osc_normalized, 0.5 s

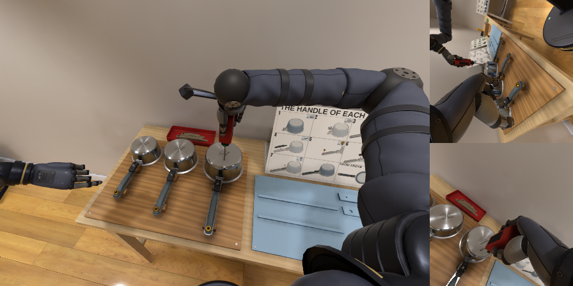R 508 -227 1056, -1 2 -100, 86 -51 -2, 35, tips 19 28 124, 21 79 126, 3 78 126, -14 75 122, -28 83 110. L 594 237 914, 45 -37 -82, 56 82 -6, 51, tips 15 -1 124, 15 -92 125, 6 -43 75, -10 -40 66, -21 -39 59. Base. Head -23 46. Camera 125 -32 1432, 64 -27 -72, -39 -92 0

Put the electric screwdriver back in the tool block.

[-0.316, -0.663, 0.058, 0.001, 0.006, -0.296, 0.57, 0.000, 0.000, 0.000, 0.000, 0.000, 0.000, 0.000, 0.000, 0.000, 0.000, 0.000, 0.000, 0.000, 0.000, 0.000, 0.000, 0.000, 0.000, 0.000, 0.000, 0.000, -0.08, 0.000, 0.000, 0.000, 0.000, 0.000, 0.000, 0.000, 0.000, 0.000, 0.000, 0.000, 0.000, 0.000, 0.000, 0.000, 0.000, 0.000, 0.000, 0.000, 0.000]
